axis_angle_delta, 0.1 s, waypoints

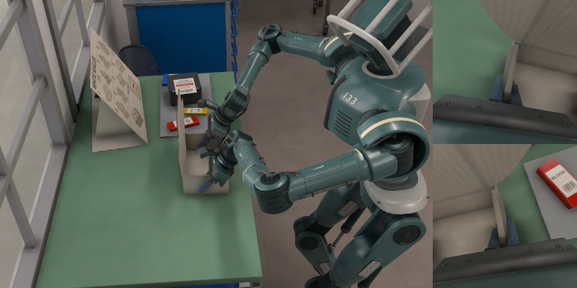R 523 -206 878, 57 -1 -82, -3 -100 -1, 9. L 526 4 878, 57 -1 -82, -2 -100 -1, 9. Base. Camera 500 1214 2044, -1 -77 -64, -100 5 -3

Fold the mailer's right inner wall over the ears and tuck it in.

right position: 0.5 -1.2 0.0; rotation: 0.13 -0.96 0.24 0.7; gripper: 1.8
left position: -0.1 -1.5 -0.1; rotation: -0.11 -0.03 0.99 0.6; gripper: 2.0
base: 0.1 0.0 0.0
